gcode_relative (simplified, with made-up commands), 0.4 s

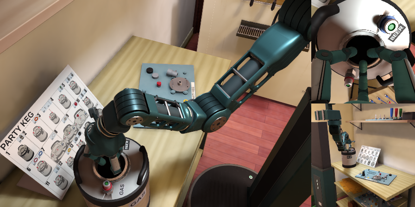R 518 309 1046, 0 0 -100, -99 -16 0, 23, tips 0 -23 150, 16 9 148, -16 9 148. Base. Camera 321 665 1705, 14 -67 -73, -98 -20 0

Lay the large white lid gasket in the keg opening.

G91 G1 X0.2 Y-0.4 Z-2.8 A0.0 B0.0 C0.0 S46.0
